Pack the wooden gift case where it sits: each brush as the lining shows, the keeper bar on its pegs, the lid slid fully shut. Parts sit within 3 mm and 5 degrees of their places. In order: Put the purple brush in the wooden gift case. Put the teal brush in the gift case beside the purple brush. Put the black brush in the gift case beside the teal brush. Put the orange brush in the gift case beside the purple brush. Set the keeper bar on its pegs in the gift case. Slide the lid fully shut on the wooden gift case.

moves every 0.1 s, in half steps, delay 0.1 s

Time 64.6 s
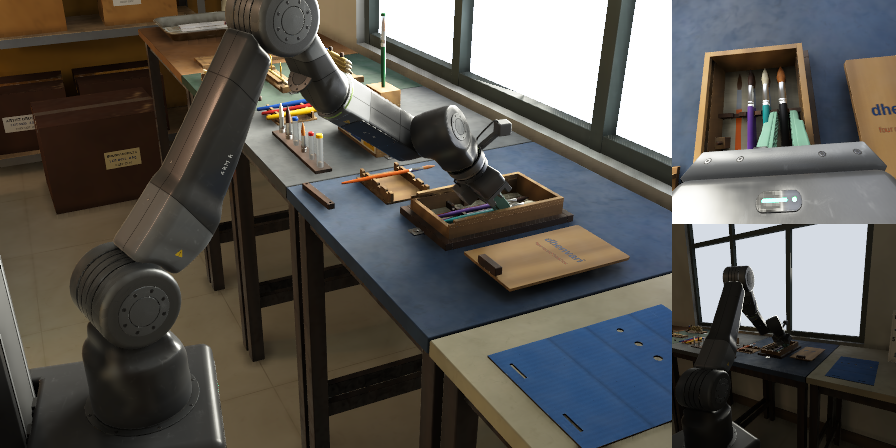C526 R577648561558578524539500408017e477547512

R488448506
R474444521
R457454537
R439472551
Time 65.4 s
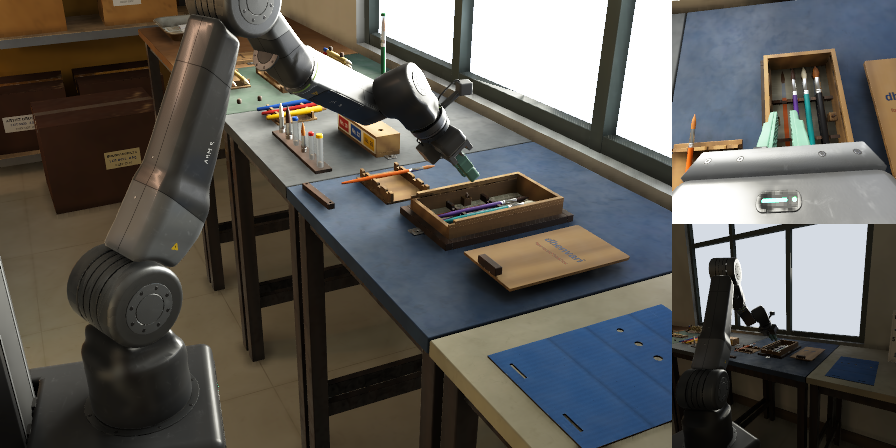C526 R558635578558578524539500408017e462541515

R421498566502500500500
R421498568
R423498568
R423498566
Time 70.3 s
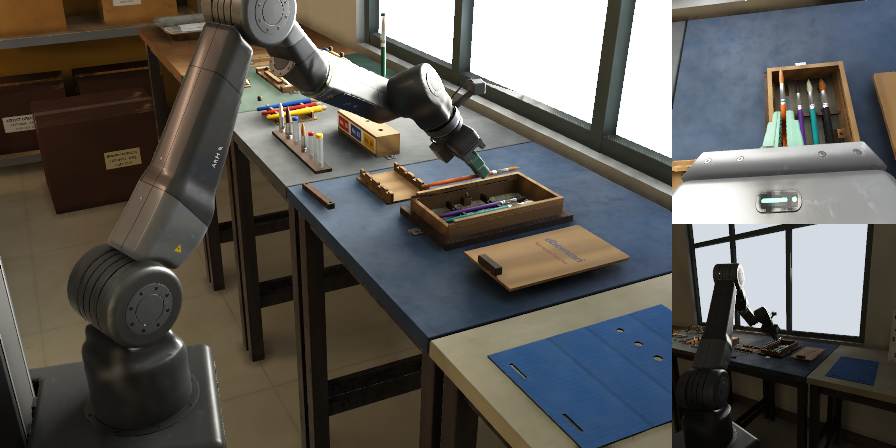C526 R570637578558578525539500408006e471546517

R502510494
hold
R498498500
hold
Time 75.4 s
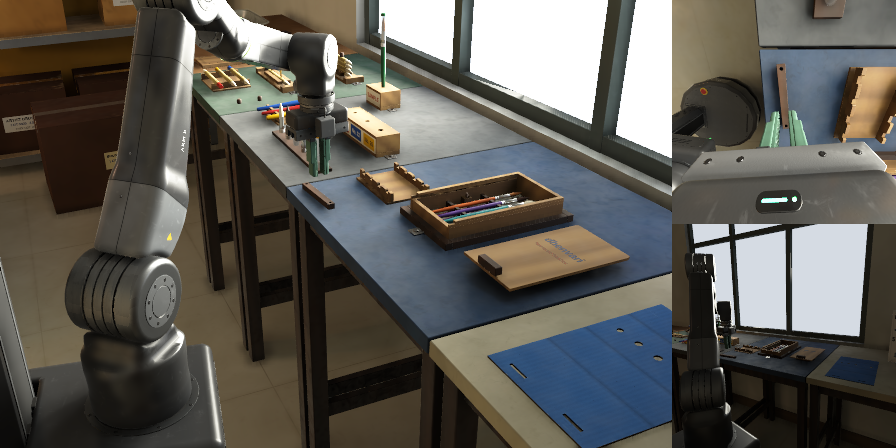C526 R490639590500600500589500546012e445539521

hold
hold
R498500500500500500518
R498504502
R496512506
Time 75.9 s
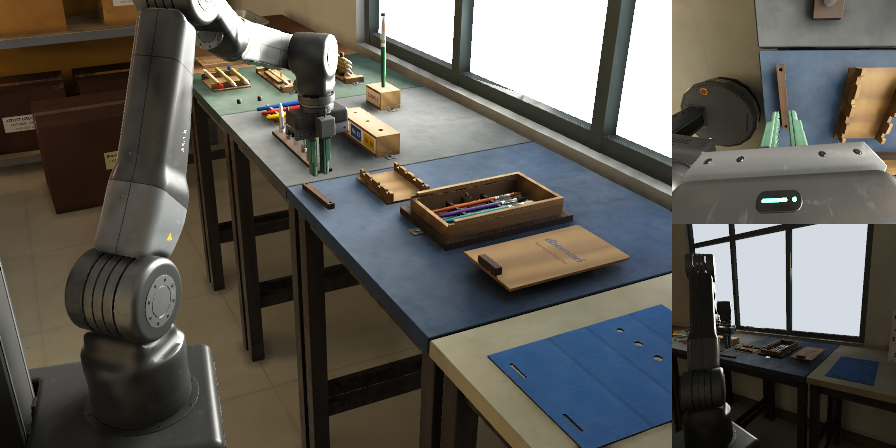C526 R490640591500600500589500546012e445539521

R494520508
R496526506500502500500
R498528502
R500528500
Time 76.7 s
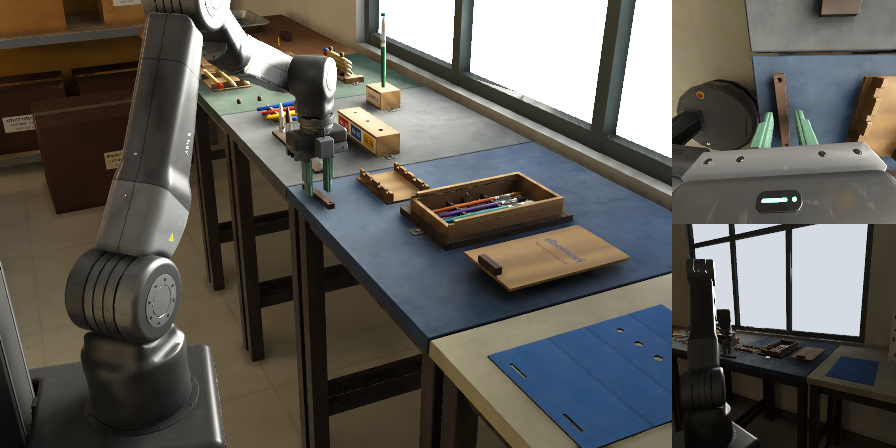C526 R489652593500600500589500546030e447543527

R500506498
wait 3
R498498498500500500469
hold
R500498498
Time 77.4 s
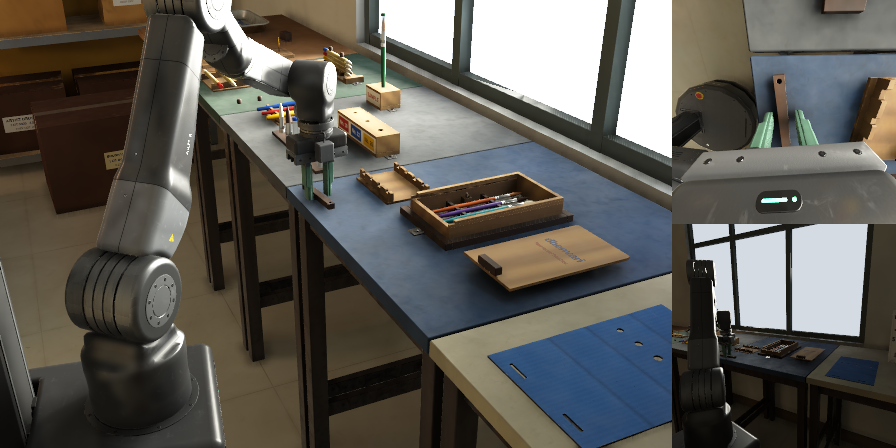C526 R489653593500600500589500546030e447543527

hold
hold
hold
R498496500
R498492500
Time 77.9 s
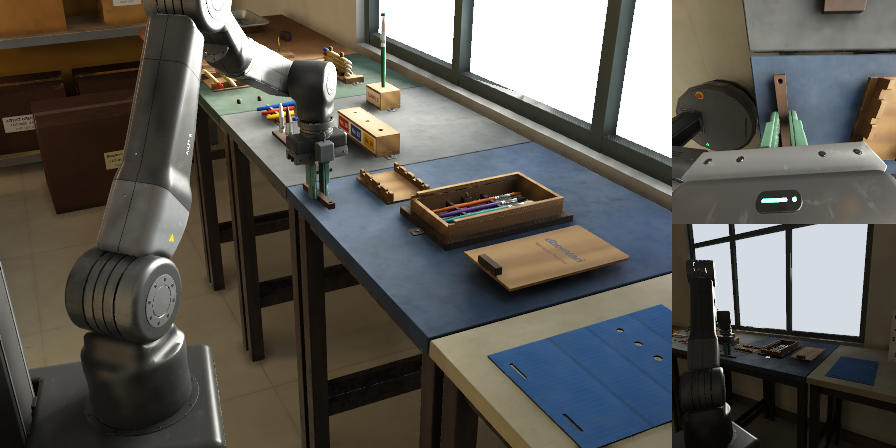C526 R489652593500600500589500546013e447543527

R502478498
R508460494
R524448489
R546442481
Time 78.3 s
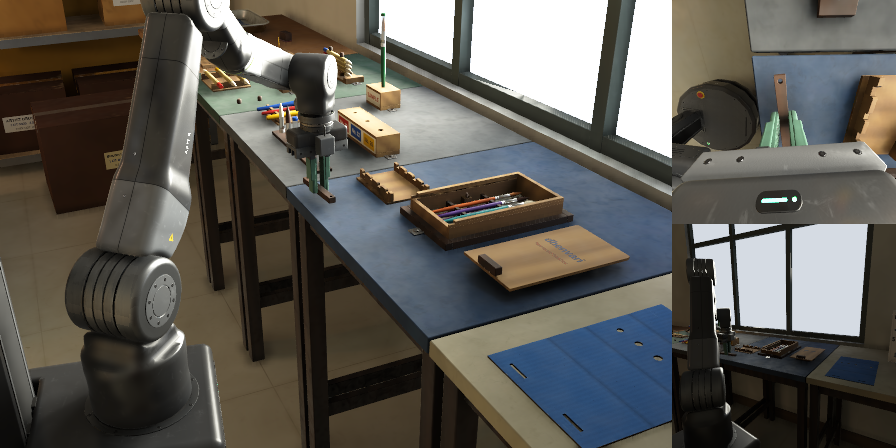C526 R490648593500600500589500546013e447542526

R567448475500502500500
R583464470
R591480468500502500500
R593492466500504500500
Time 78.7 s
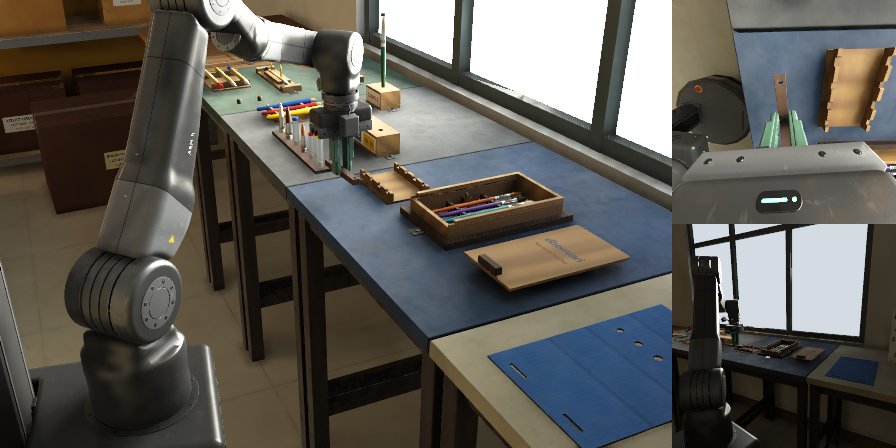C526 R506637587500600500589500545013e454542521

R593498466
R593498466500502498500
R593498466500502498500
R593498466500502500500
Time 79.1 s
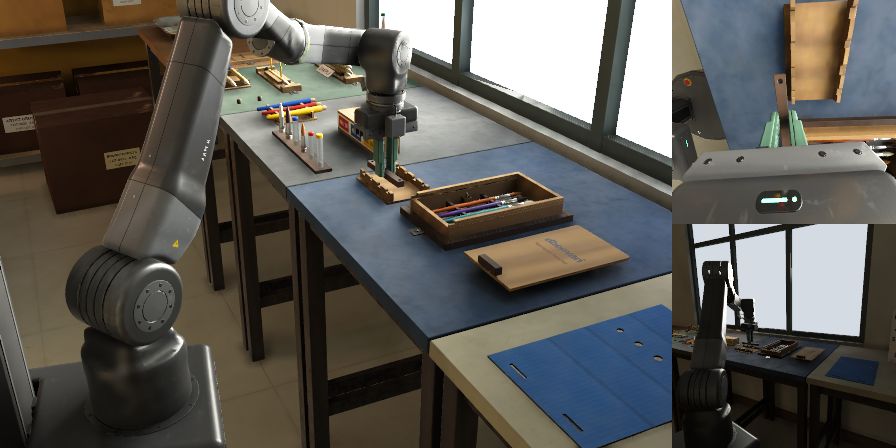C526 R525637581500600500590500543013e462544521

R591500464500504500500
R591500466
R591498466500502498500
R591498466500502498500
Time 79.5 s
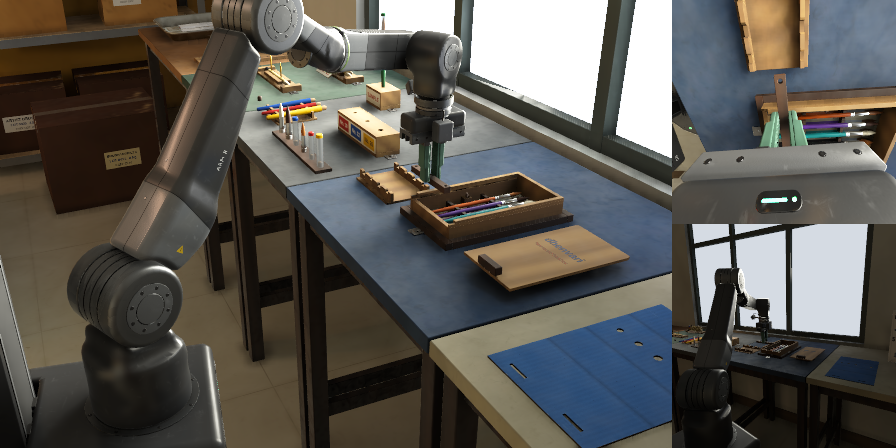C526 R548637573499600500591501541013e477552522

R581502470
R565506475500502500500
R544512481
R522516490
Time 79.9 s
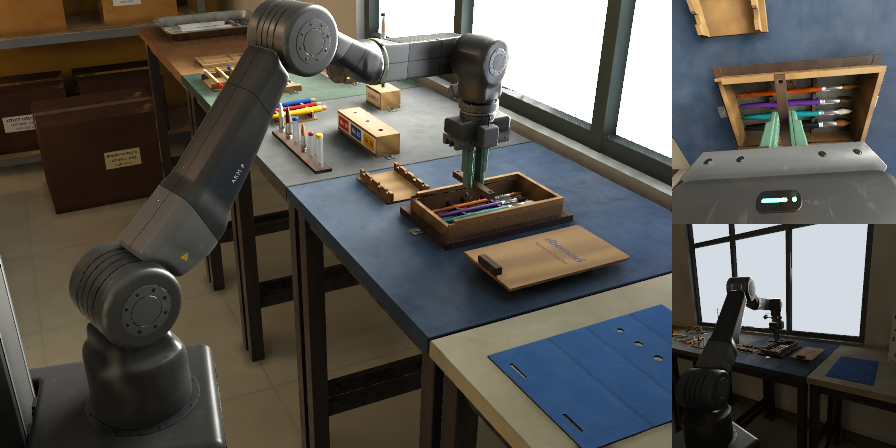C526 R563638567499600500592501540013e485558522

R508514496
R502506500
hold
R498500498
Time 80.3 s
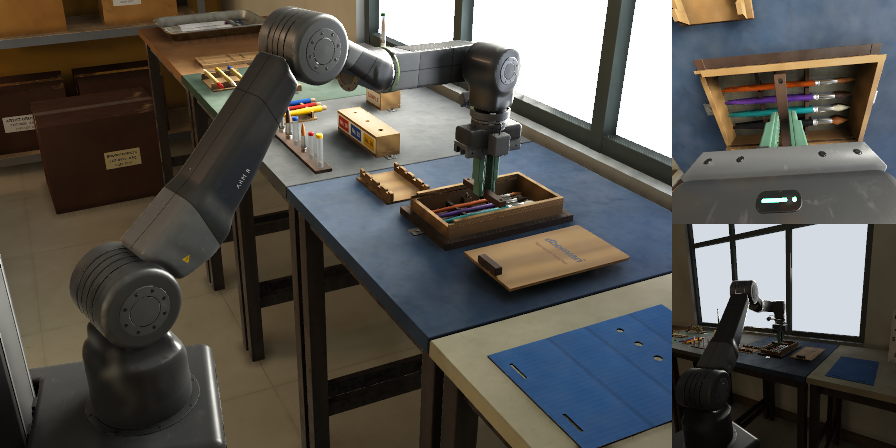C526 R567641566500600500592500540013e488561522

hold
R498498498
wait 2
R498498498
R498500498
R498508498
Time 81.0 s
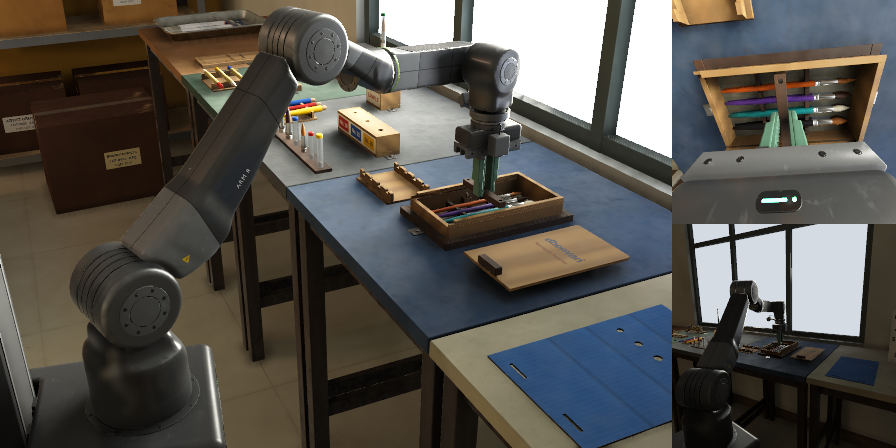C526 R566641566500600500592500540013e488561522

R498514500
R498518500502502500500
R498520498
R498518496
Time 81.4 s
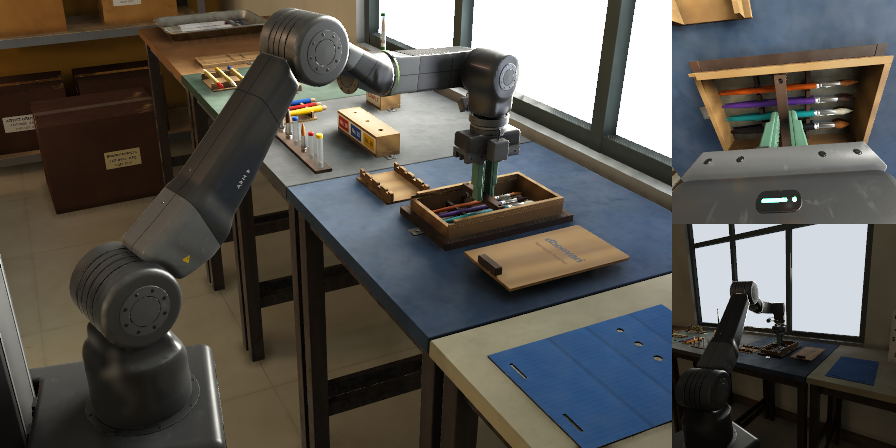C526 R566645566500600500592500539013e488562523

R498514498
R500508498
R500504498
hold
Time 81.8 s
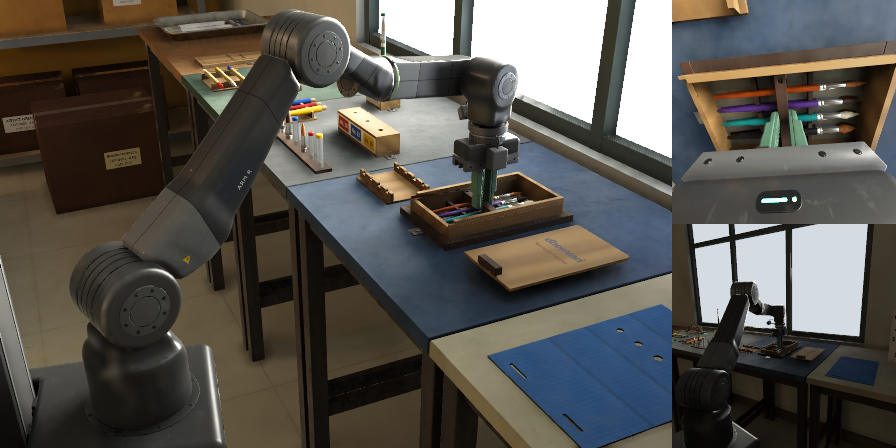C526 R566647566500600500592500539013e488562523

hold
R498502498
R498498498
R498490498
R498482498
R500478498
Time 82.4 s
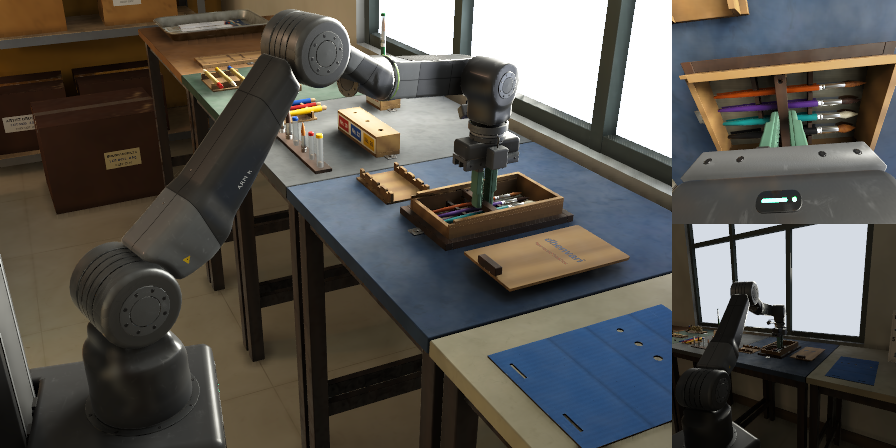C526 R566646566500600501592500539013e488562523

R500484498
R498492498
R498496498
hold
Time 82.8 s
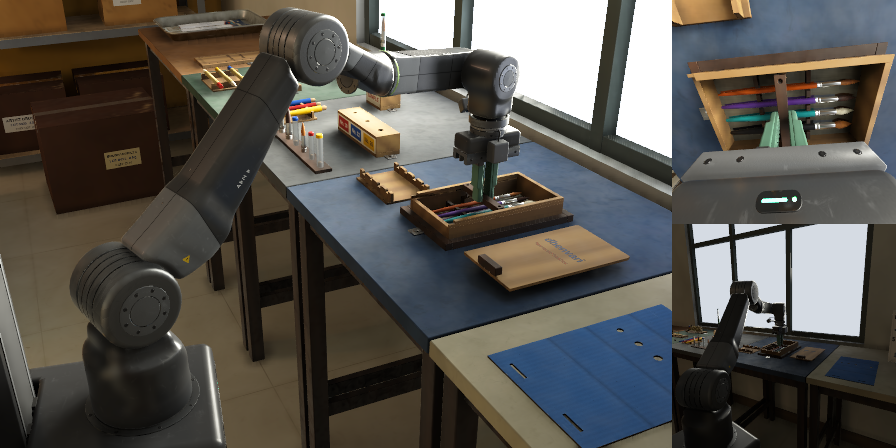C526 R566644566500600501592500539013e488561522

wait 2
R498498498498500498500
R498498498496500498500
R498498498492500496500
R500498498490500494500
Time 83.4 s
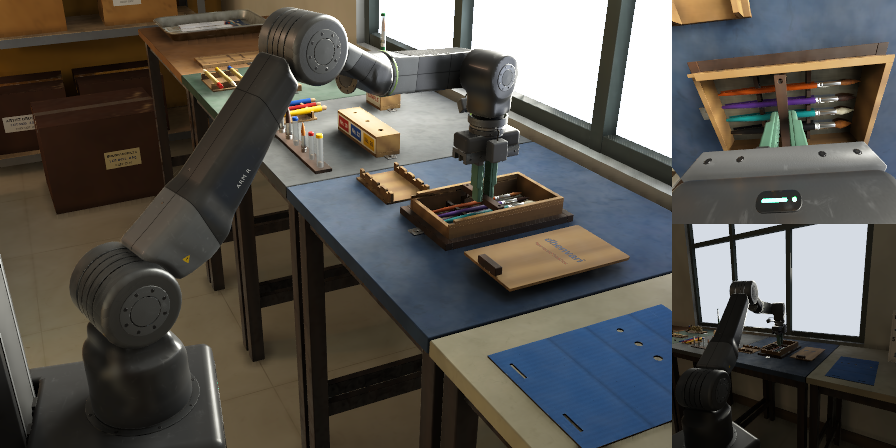C526 R566644566500600499592500539013e488561523

R498500500490500494500
R498502498490500496500
R498508498
R500512498498500498500
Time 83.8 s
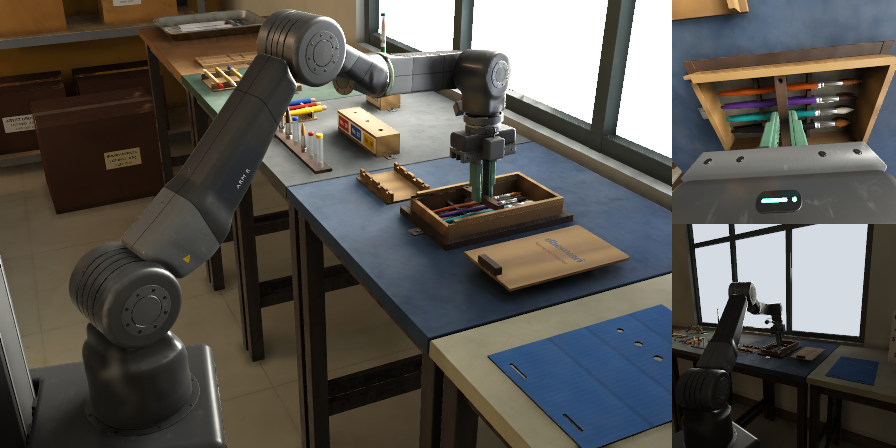C526 R566644566504599491592500539013e487563526

R500512498
R498510498
R498512498
R498510500498500500500
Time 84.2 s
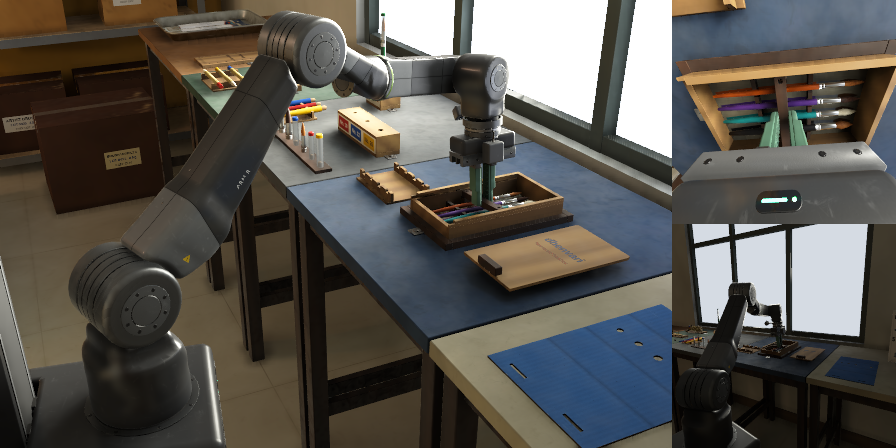C526 R566646566505599491592499539013e487563526

R498506500
hold
hold
R498504498498500500513
hold
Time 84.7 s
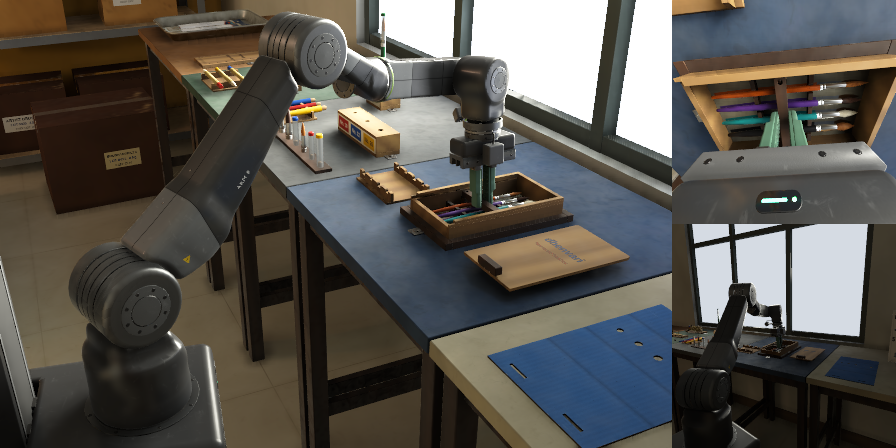C526 R566647566504599491592500539013e487563526

hold
hold
R498494498
R498490498
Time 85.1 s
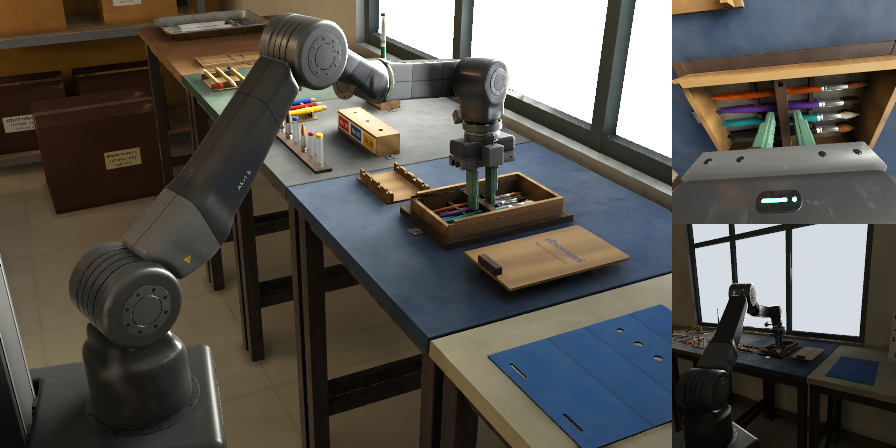C526 R566647566504599490592500539026e487564526

R500478496
R500460494
R498448480502500500500
R493444458
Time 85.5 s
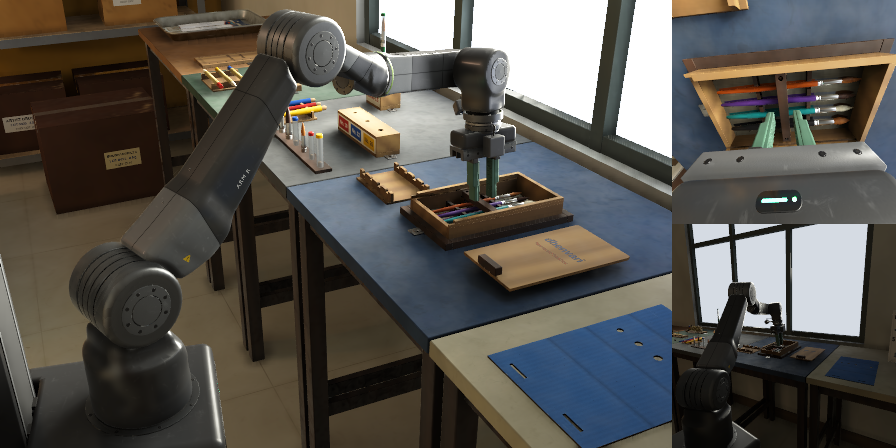C526 R566640565504599490592500539026e486561524

R491450434504500502500
R488466414504500502500
R488484402504500502500
R486494400506500502500
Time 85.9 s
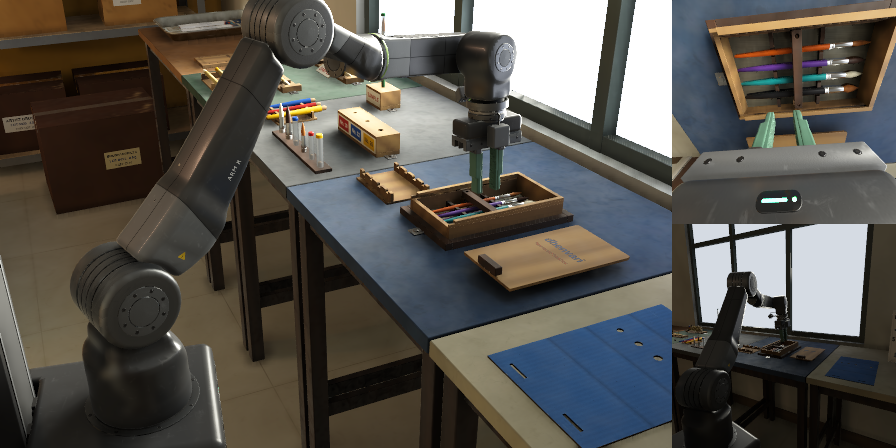C526 R564633548503600493592500539026e482550512

R486496398506500502500
R486498398504500502500
R488498400504500502500
R488498402504500504500
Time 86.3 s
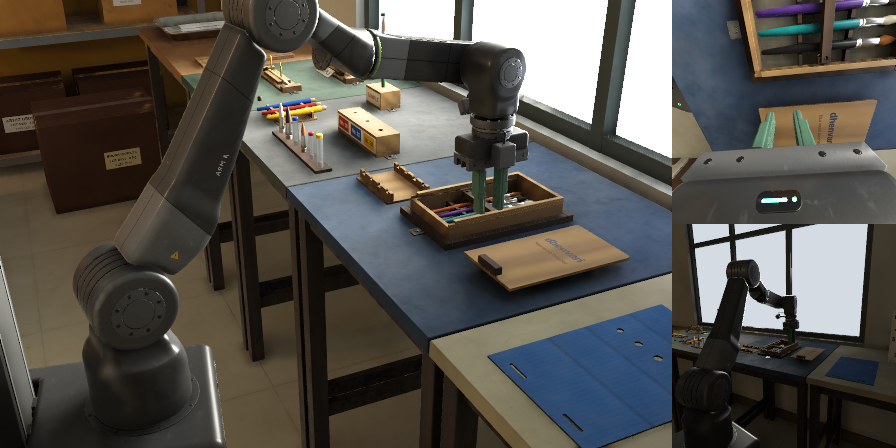C526 R561633526502600497592499539026e477543500

R488500410504500502500
R490502426504500502500
R493506450
R495514474
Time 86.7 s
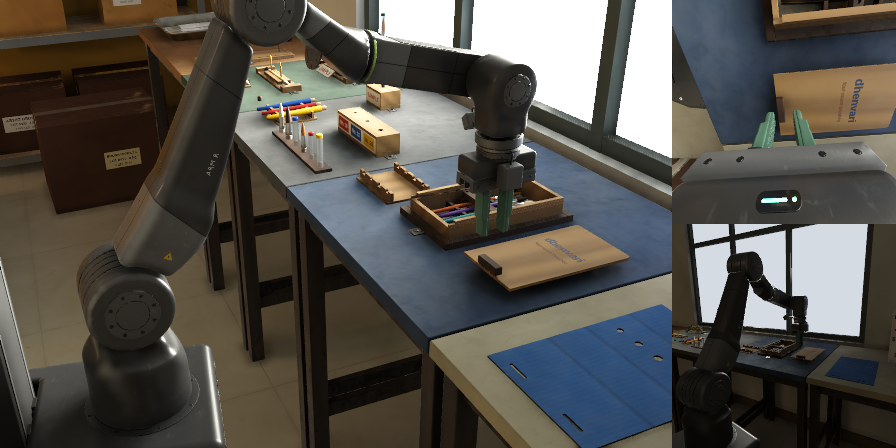C526 R559634510500600501592500539026e475539492

R496514492
R498508498
hold
hold
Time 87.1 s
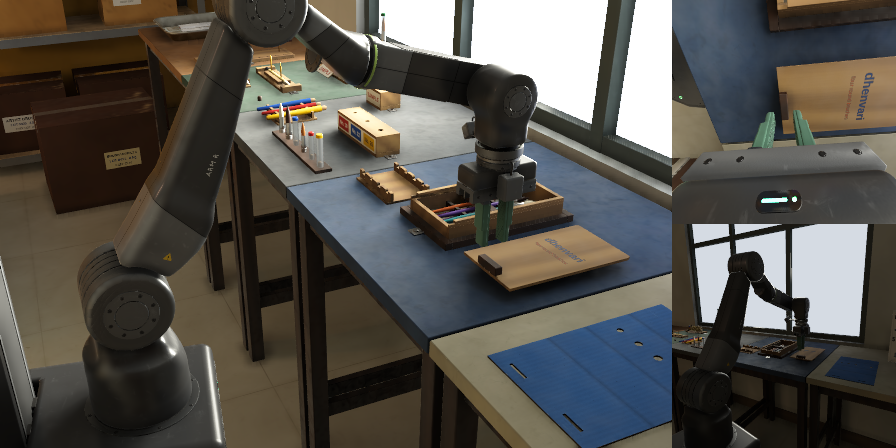C526 R559636509500600500592500539026e476540492

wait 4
R498500500
R498500502
hold
hold
hold
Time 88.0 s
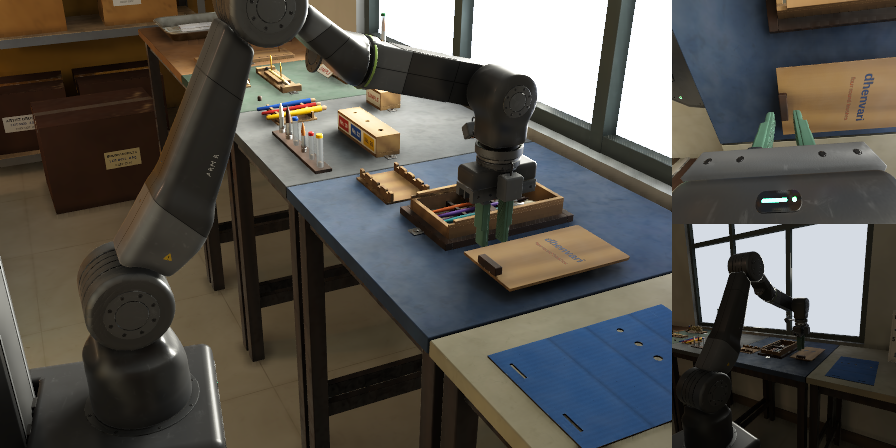C526 R559636509500600500592500539026e476540492

R498500498500500500504
R498504498
R498512500
R498522500
R498532500
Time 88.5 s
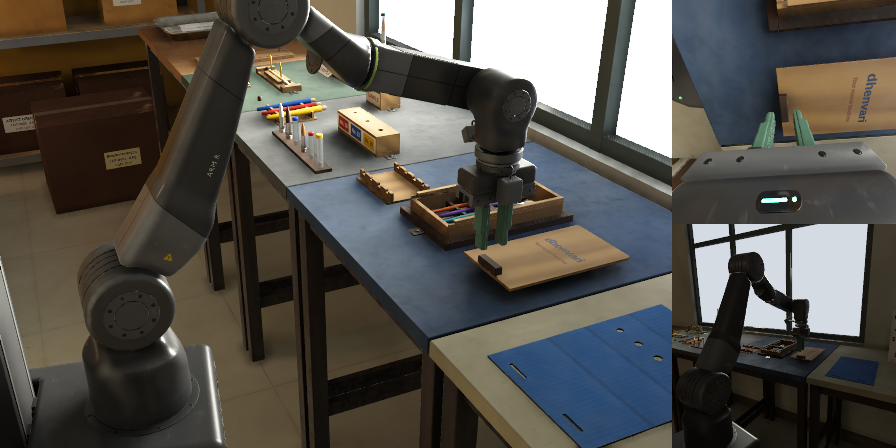C526 R559639509500600500592500539030e477540493

R500536500
R500532500
R498526500
R498516500
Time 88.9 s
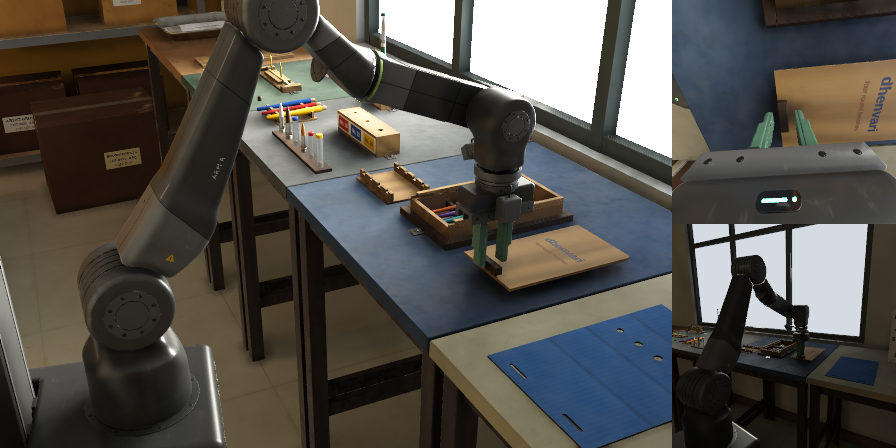C526 R559646509500600500592500539030e480542494

R498508500
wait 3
R498498498500500500470
hold
hold
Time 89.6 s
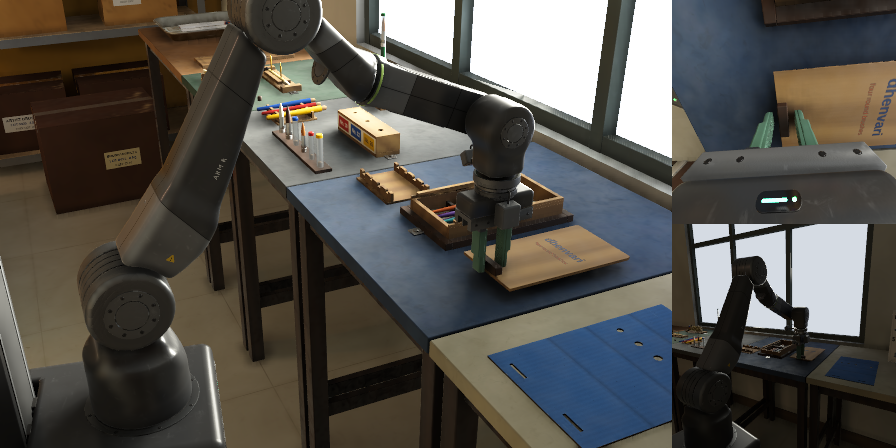C526 R559647509500600500592500539030e480542494

hold
hold
hold
R498496500
R498490500
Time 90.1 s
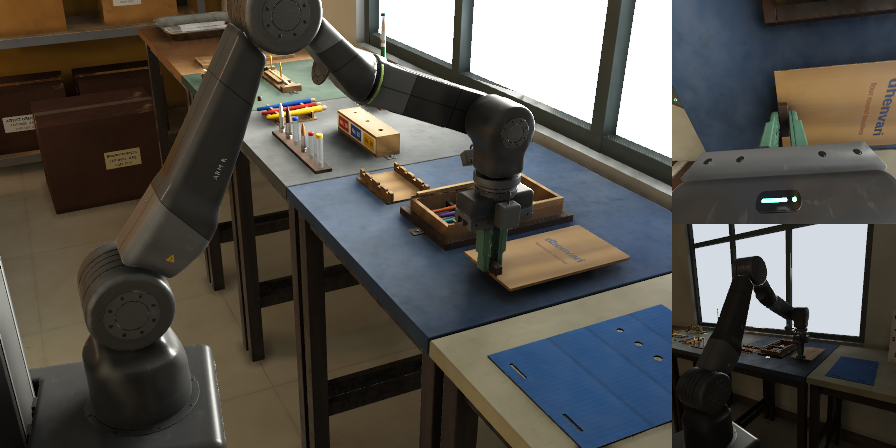C526 R559647509500600500592500539013e480543494

R492476502
R478460504
R454456513
R428466522
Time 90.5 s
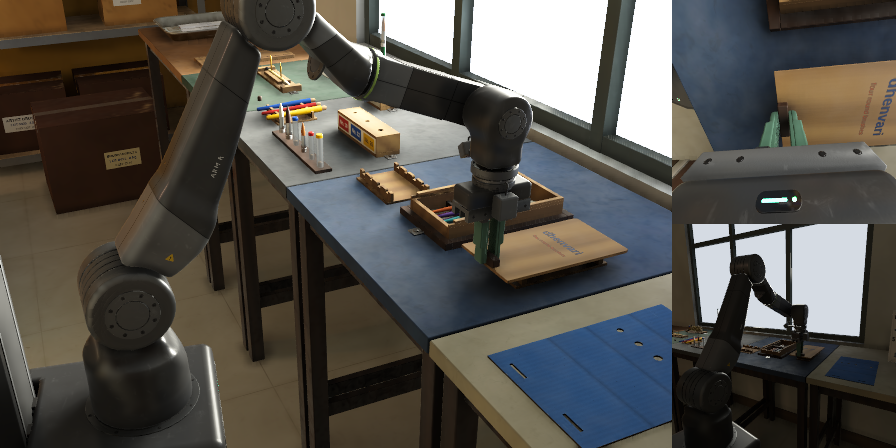C526 R556642510500600500592500539013e474539493

R413480526
R405490528
R403496528
R401498528
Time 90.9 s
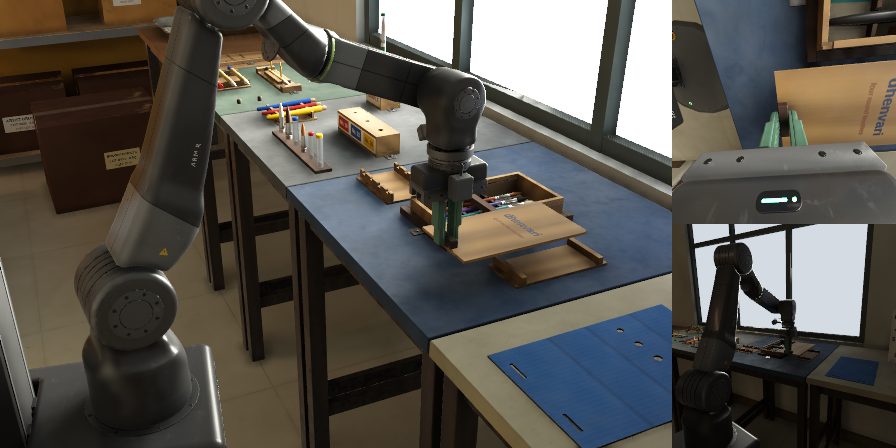C526 R539638515500600500592500539013e462533491

R401498530
R401498530
R401498528
R403498528
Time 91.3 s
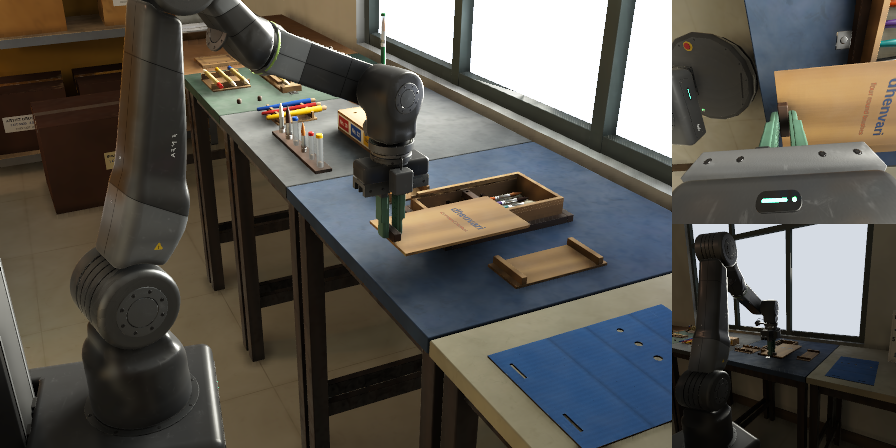C526 R518638522500600500592500539013e448529488

R403498530
R403500530
R413502526
R430504520
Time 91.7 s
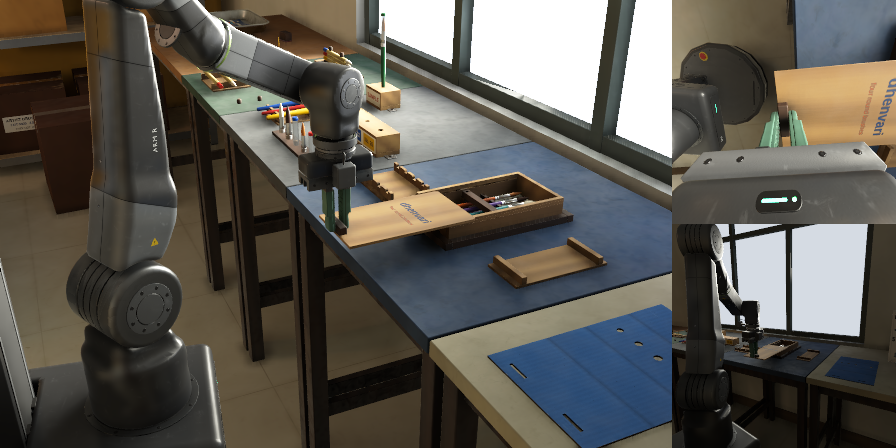C526 R494638529500600500592500539013e434526482

R454508513502500500500
R478516506
R492516502
R498508502
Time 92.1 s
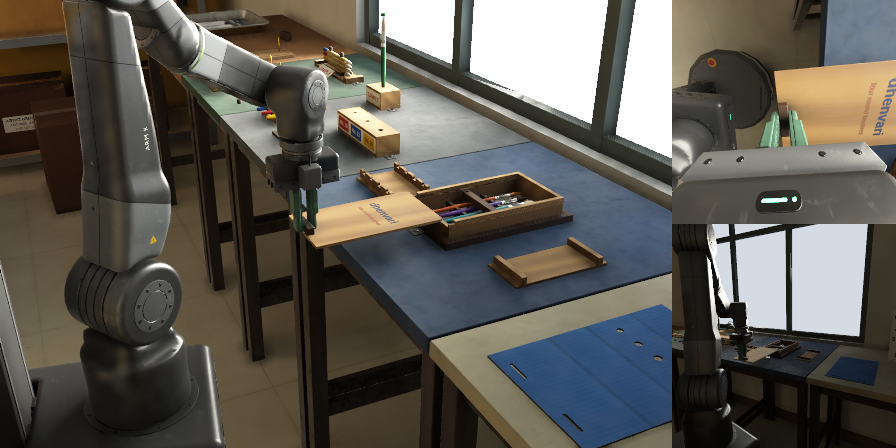C526 R485641532500600500592500539013e432526481

R500502500
hold
hold
hold
